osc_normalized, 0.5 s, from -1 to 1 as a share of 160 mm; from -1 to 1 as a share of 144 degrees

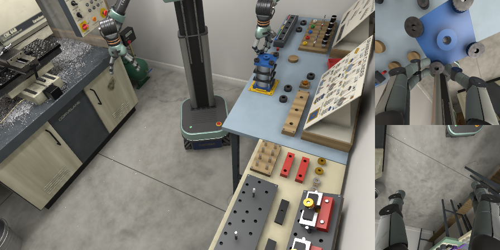R 438 -361 1097, 12 2 -99, 0 100 2, 126, tips 0 -75 146, 12 74 147, -12 74 147. L 353 378 1047, 0 0 -100, 52 -86 0, 28, tips 0 23 146, 12 -22 147, -12 -22 147. Base. Camera 1573 85 1866, -67 -11 -74, 1 99 -15

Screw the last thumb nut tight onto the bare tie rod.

[0.000, 0.000, 0.000, 0.000, 0.000, 0.000, -1.00, 0.000, 0.000, 0.000, 0.000, 0.000, 0.000, 0.000, 0.000, 0.000, 0.004, 0.003, 0.001, 0.000, 0.000, 0.088, 0.58, 0.000, -0.007, 0.000, 0.000, 0.007, 0.000, 0.000, 0.000, 0.000, 0.000, 0.000, 0.000]
